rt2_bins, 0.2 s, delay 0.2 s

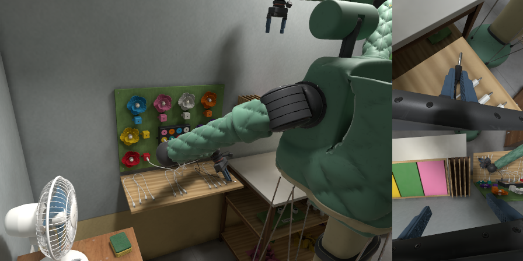R 660 -338 883, 0 0 -100, 0 100 0, 110. L 606 -62 24, -49 -30 -82, -53 85 0, 12. Base. Camera -403 910 906, 76 -53 -38, -56 -83 5

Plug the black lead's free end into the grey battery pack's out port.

0 128 128 128 128 128 128 0 130 135 148 142 110 78 255 128 128 128
